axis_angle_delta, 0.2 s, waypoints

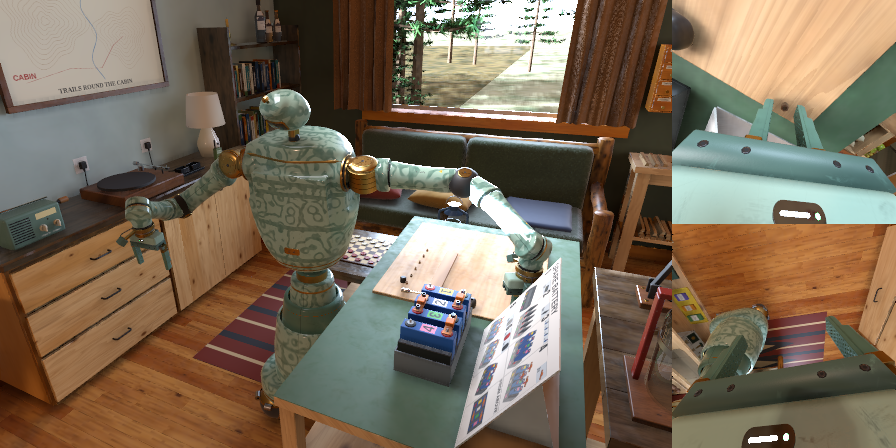R 376 -430 48, -9 -1 -100, 0 -100 1, 110. L 250 760 38, 1 -1 -100, -30 95 -1, 30. Base. Camera 1414 668 802, -85 -34 -41, -36 93 -2

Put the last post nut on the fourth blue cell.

right position: 0.0 0.0 0.0; rotation: -0.11 0.97 -0.21 0.1
left position: 0.2 0.2 -1.0; rotation: 0.03 0.01 -1.00 1.0
base: 0.0 0.0 0.0
